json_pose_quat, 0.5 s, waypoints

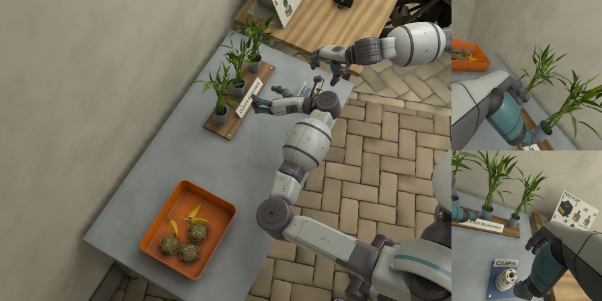R 681 -374 210, 0 4 -100, 95 -32 -2, 80, tips 21 8 153, 30 108 154, 6 108 154. L 819 -171 191, 82 -30 -49, -35 -94 -1, 70, tips 21 -13 153, 33 -103 155, 9 -103 154. Base. Camera 426 688 1598, 24 -37 -90, -82 -57 2
{"right": {"position": [0.681, -0.374, 0.210], "rotation": [0.018, -0.811, -0.585, -0.011], "gripper": 0.080, "thumb": [0.021, 0.008, 0.153], "index": [0.030, 0.108, 0.154], "middle": [0.006, 0.108, 0.154]}, "left": {"position": [0.819, -0.171, 0.191], "rotation": [0.087, 0.848, -0.157, 0.499], "gripper": 0.070, "thumb": [0.021, -0.013, 0.153], "index": [0.033, -0.103, 0.155], "middle": [0.009, -0.103, 0.154]}, "base": [0.000, 0.000, 0.000]}

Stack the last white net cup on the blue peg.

{"right": {"position": [0.682, -0.374, 0.212], "rotation": [0.019, -0.811, -0.585, -0.011], "index": [0.030, 0.109, 0.154]}, "left": {"position": [0.816, -0.171, 0.192], "rotation": [0.086, 0.848, -0.157, 0.498]}}
